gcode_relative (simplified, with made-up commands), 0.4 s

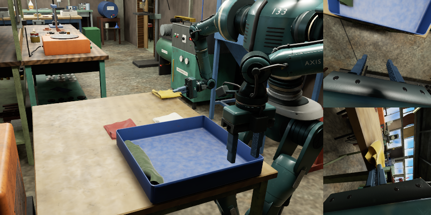R 141 -541 11, 99 -7 -15, 15 -1 99, 4. L 444 313 164, 1 1 -100, -100 8 -1, 57. Base. Camera 891 757 518, -43 -83 -37, -89 45 2

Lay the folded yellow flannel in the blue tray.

T1 G91 G1 X1.0 Y-0.5 Z5.7 A-0.1 B-0.3 C0.0 S4.2
